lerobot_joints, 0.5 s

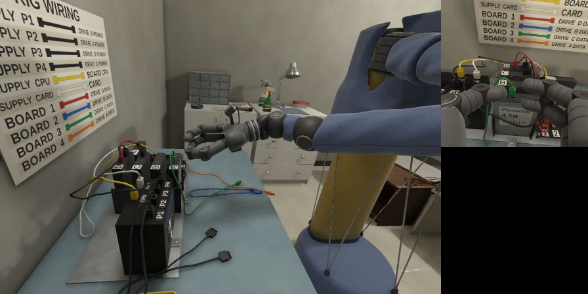R joints 83 7 117 128 -16 -49 13, 280 -949 999, 4 -96 -28, -100 -5 2, 22, tips 0 -23 158, 15 21 160, -15 21 160. Torso joints 684. Base. Camera 787 -902 1231, -91 9 -41, 7 100 7
{"j1.pos": 83.4, "j2.pos": 7.3, "j3.pos": 116.9, "j4.pos": 128.2, "j5.pos": -16.4, "j6.pos": -48.7, "j7.pos": 12.6, "grip.pos": 14, "thumb_x.pos": 0.0, "thumb_y.pos": -22.9, "thumb_z.pos": 158.4, "index_x.pos": 15.2, "index_y.pos": 21.3, "index_z.pos": 160.0, "middle_x.pos": -15.2, "middle_y.pos": 21.1, "middle_z.pos": 159.8, "t1.pos": 683.7, "forward.pos": 0.0, "left.pos": 0.0, "turn_left.pos": 0.0}

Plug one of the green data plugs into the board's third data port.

{"j1.pos": 84.8, "j2.pos": 6.6, "j3.pos": 116.0, "j4.pos": 129.9, "j5.pos": -15.0, "j6.pos": -49.4, "j7.pos": 10.9, "grip.pos": 14, "thumb_x.pos": 0.0, "thumb_y.pos": -22.7, "thumb_z.pos": 158.3, "index_x.pos": 15.2, "index_y.pos": 21.2, "index_z.pos": 160.0, "middle_x.pos": -15.2, "middle_y.pos": 21.0, "middle_z.pos": 160.0, "t1.pos": 684.0, "forward.pos": 0.0, "left.pos": 0.0, "turn_left.pos": 0.0}
